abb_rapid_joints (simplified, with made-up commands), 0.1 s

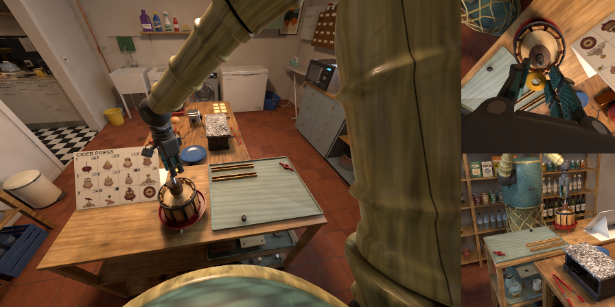R joints 145 -1 46 109 -33 -49 118, 583 147 313, 0 1 -100, 82 57 1, 36. Torso joints 661. Base. Head -8 40. Camera 134 -12 739, 76 -11 -64, -14 -99 0
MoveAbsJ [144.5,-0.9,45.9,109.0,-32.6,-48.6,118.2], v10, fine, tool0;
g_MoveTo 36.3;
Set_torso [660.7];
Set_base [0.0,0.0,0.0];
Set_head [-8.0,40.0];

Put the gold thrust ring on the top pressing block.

MoveAbsJ [144.8,-1.8,46.4,109.1,-32.1,-48.3,118.9], v40, fine, tool0;
g_MoveTo 0.0;
Set_head [-7.8,40.0];
